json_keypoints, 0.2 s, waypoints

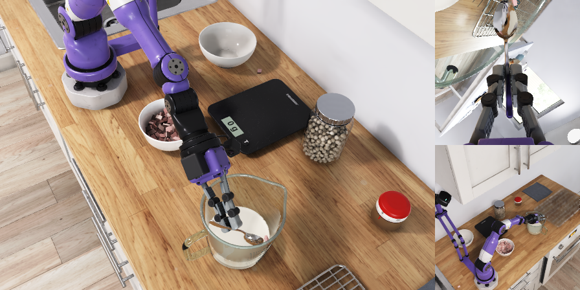R 547 26 153, 86 -7 -50, 43 62 66, 6. Camera 813 -199 770, -51 37 -78, 53 85 5
{"arm": {"points": [443.0, 33.7, 213.2, 540.9, 17.5, 144.5, 552.2, 33.6, 161.8]}}

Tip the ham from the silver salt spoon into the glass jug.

{"arm": {"points": [443.2, 40.3, 213.2, 542.4, 26.0, 146.5, 551.0, 38.3, 159.7]}}
